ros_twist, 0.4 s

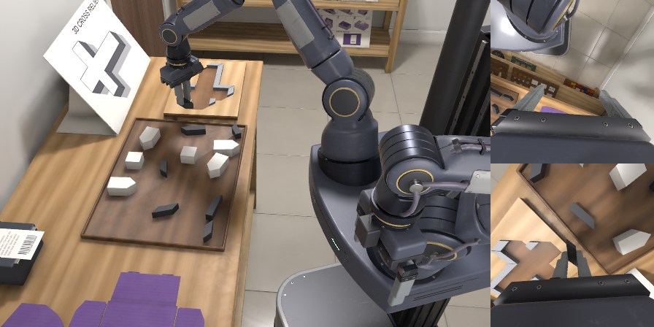R 418 -532 83, 0 0 -100, 84 54 0, 16. L 230 279 296, 0 0 -100, 0 100 0, 110. Base. Camera 534 646 930, -18 -70 -69, -97 26 -1

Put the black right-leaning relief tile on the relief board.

right_twist: {linear: {x: -0.124, y: -0.245, z: -0.001}, angular: {x: 0.00, y: 0.00, z: 0.65}}
right_gripper: {position: 0.009}
left_twist: {linear: {x: 0.000, y: 0.000, z: 0.000}, angular: {x: 0.00, y: 0.00, z: 0.00}}
left_gripper: {position: 0.110}
cmd_vel: {linear: {x: 0.000, y: 0.000}, angular: {z: 0.000}}
